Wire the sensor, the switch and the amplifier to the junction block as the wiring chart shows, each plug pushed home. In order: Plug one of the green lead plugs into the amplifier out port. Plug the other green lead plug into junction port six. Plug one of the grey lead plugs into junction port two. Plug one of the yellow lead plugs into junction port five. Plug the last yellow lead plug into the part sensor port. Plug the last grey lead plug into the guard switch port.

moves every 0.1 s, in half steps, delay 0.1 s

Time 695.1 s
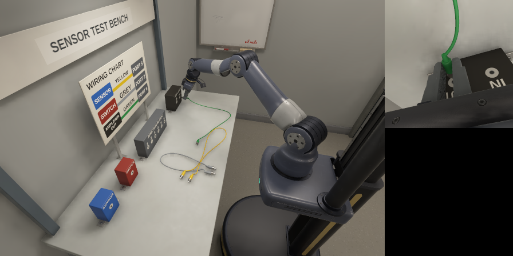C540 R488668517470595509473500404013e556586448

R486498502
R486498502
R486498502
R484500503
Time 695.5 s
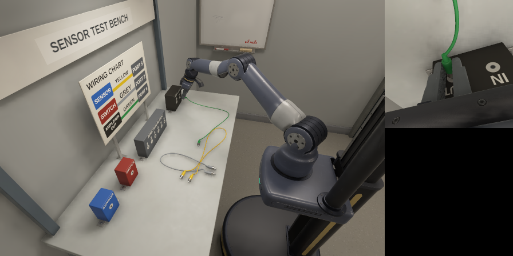C540 R486668518470595508473500404013e554589449

R482500504
R480500505
R482500504502502504500
hold
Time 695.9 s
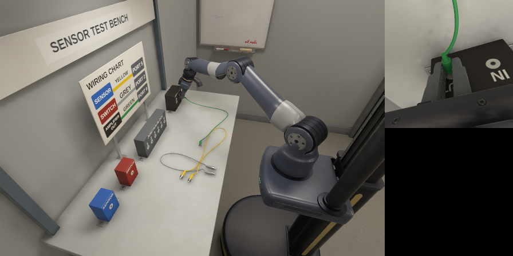C540 R484668519471595508473500404013e552593450

R497498499
R504498498
R505498497
hold
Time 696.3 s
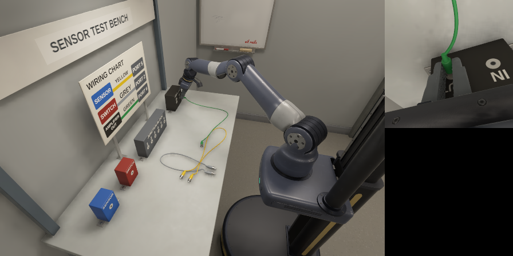C540 R484668519469595509473500404013e553591449

hold
hold
hold
hold
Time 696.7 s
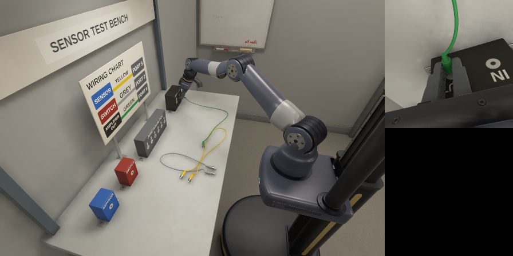C540 R484668519469595509473500404013e553591449

hold
hold
hold
hold
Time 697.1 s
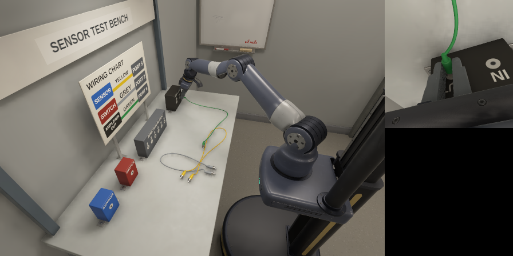C540 R484668519469595509473500404013e553591449

hold
hold
hold
R505498497
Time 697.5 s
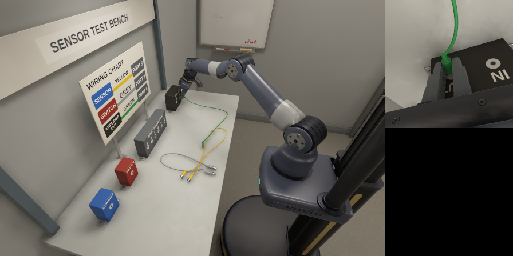C540 R484668519469595509473500404013e553591449

hold
hold
hold
hold
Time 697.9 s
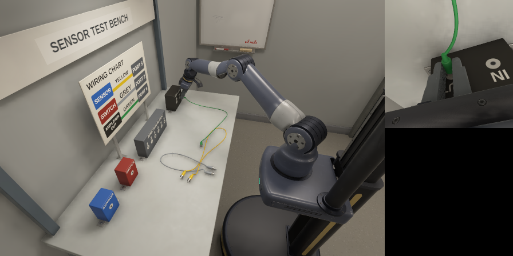C540 R484668519469595509473500404013e553591449

hold
hold
hold
hold
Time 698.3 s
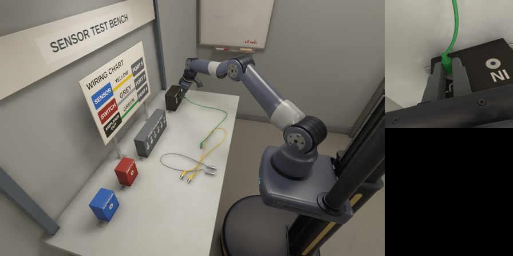C540 R484668519469595509473500404013e553590449

hold
hold
hold
hold
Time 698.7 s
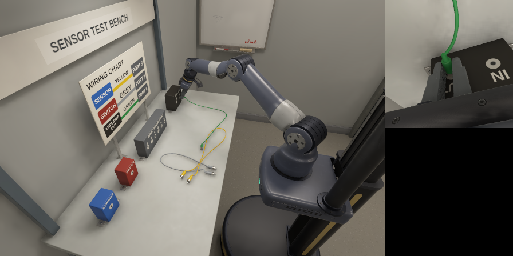C540 R484668519469595509473500404013e553590449

hold
hold
hold
hold
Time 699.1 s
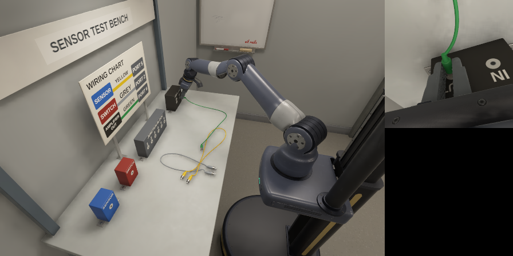C540 R484668519469595509473500404013e553590449

hold
hold
hold
hold
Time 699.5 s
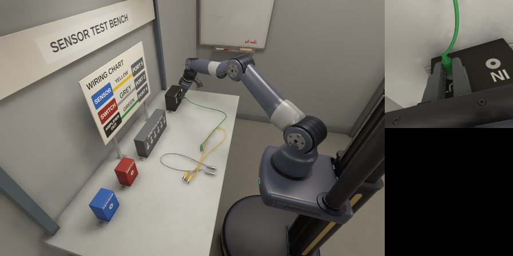C540 R484668519469595509473500404013e553590449

hold
hold
hold
hold
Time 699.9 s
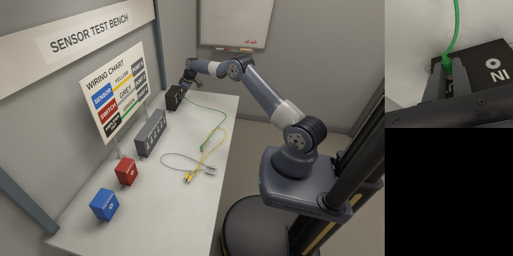C540 R484668519469595509473500404013e553590449

hold
hold
hold
hold
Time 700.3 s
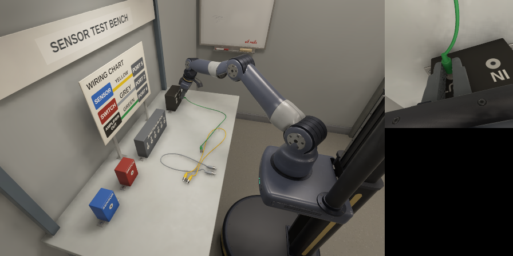C540 R484668519469595509473500404013e553590449

hold
hold
hold
hold
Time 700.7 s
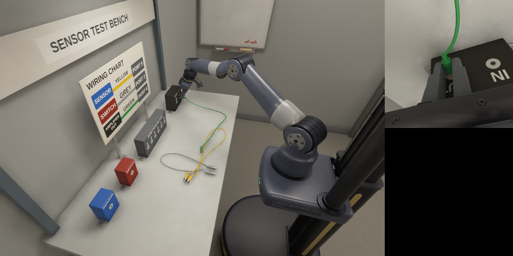C540 R484668519469595509473500404013e553590449

hold
hold
hold
hold
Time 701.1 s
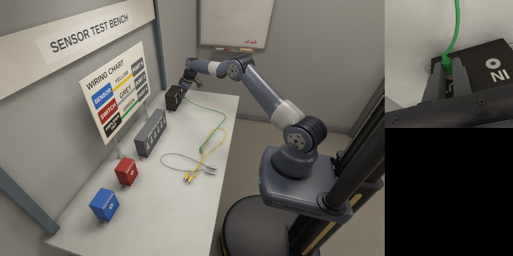C540 R484668519469595509473500404013e553590449

hold
hold
hold
hold
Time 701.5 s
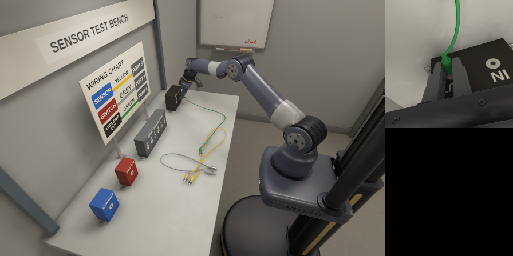C540 R484668519469595509473500404013e553590449

hold
hold
hold
hold
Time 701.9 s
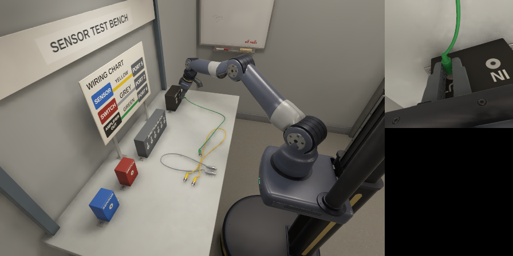C540 R484668519469595509473500404013e553590449

hold
hold
hold
hold
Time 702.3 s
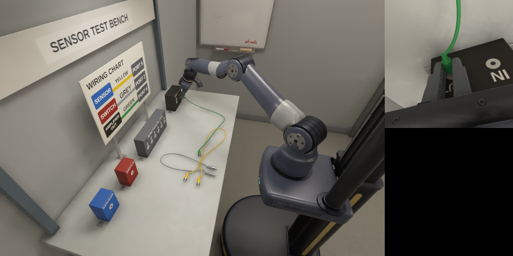C540 R484668519469595509473500404013e553590449

hold
hold
hold
hold
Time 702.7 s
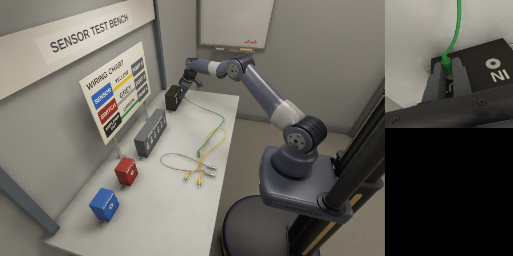C540 R484668519469595509473500404013e553590449

hold
hold
hold
hold
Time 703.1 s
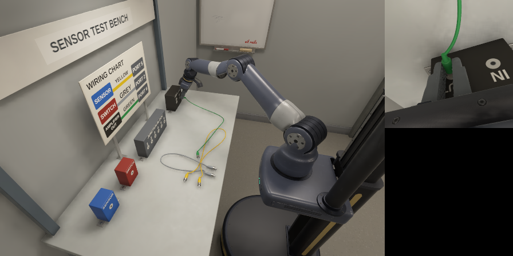C540 R484668519469595509473500404013e553590449

hold
hold
hold
hold
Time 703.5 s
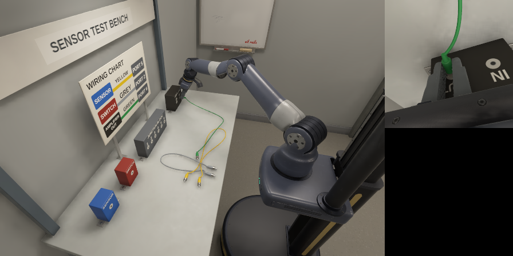C540 R484668519469595509473500404013e553590449

hold
hold
hold
hold
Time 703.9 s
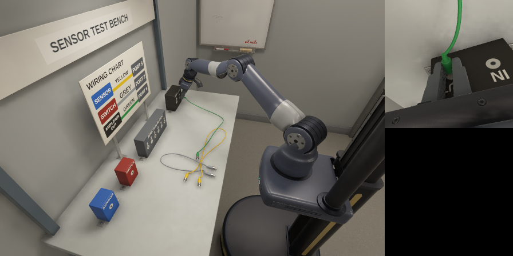C540 R484668519469595509473500404013e553590449

hold
hold
R505498497499500498517
hold
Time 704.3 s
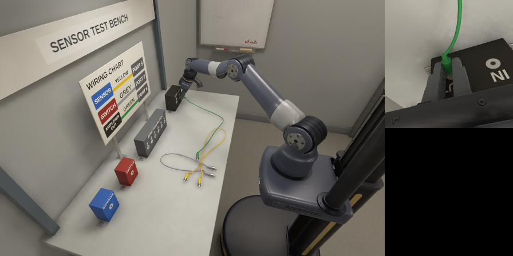C540 R484668519469595509473500404013e553590449

hold
hold
hold
hold
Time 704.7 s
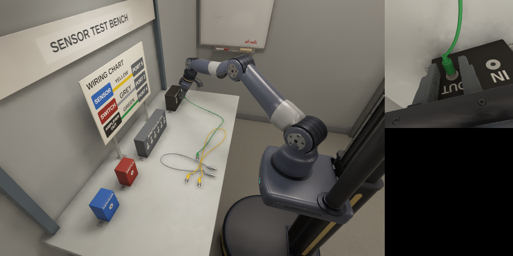C540 R484668518470595509472500404030e553591449

R501496497
R504490498
R506482495501498502500
R512474488501496502500
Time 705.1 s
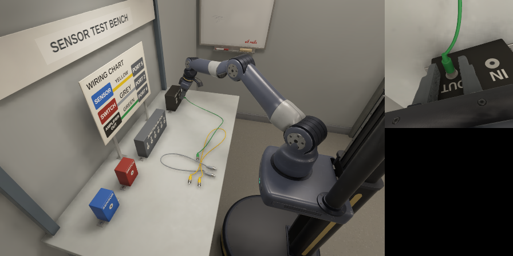C540 R485666518469595509473500404030e554589449

R515468475500490500500
R517470457500482500500
R516478435500472500500
R515486415498462501500
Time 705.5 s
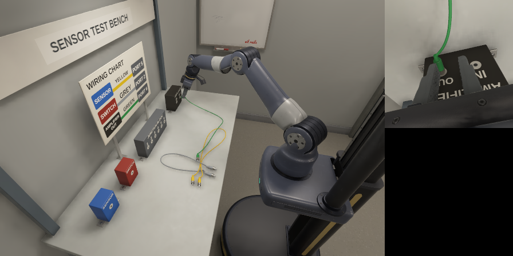C540 R488661511468595506483500401030e556582446

R518494401498454501500
R518498397500452500500
R517500395500450500500
R518500397498452501500
